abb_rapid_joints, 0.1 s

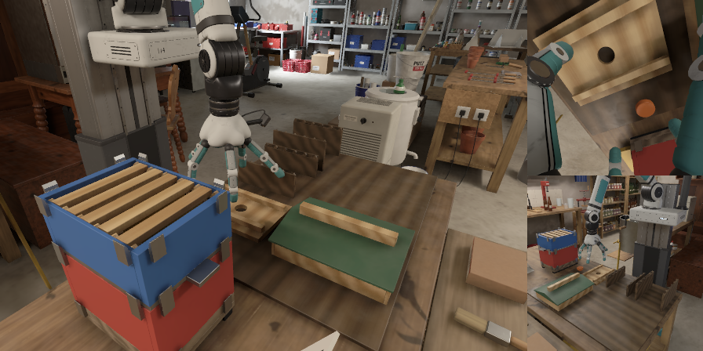R joints 27 42 116 0 22 58, 459 -203 129, -1 0 -100, 10 -100 0, 147, tips 0 -81 147, 113 -36 129, 48 66 147, -48 66 147, -113 -37 129. Torso joints 863. Base. Camera 814 -729 467, -40 79 -47, 89 45 1
MoveAbsJ [26.9,42.4,116.5,-0.3,21.6,57.9], vmax, fine, tool0;
g_MoveTo 146.7;
Set_thumb [0.0,-81.3,146.9];
Set_index [112.9,-36.3,129.0];
Set_middle [47.8,65.9,146.6];
Set_ring [-47.8,65.9,146.6];
Set_little [-112.8,-36.8,129.2];
Set_torso [863.0];
Set_base [0.0,0.0,0.0];

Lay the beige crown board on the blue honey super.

MoveAbsJ [25.4,45.5,116.1,0.6,18.7,62.6], vmax, fine, tool0;
g_MoveTo 146.4;
Set_thumb [0.0,-81.2,147.0];
Set_index [113.1,-36.9,128.6];
Set_middle [47.2,65.3,146.6];
Set_ring [-47.2,65.3,146.6];
Set_little [-112.0,-36.3,130.1];
Set_base [-0.1,0.2,0.0];
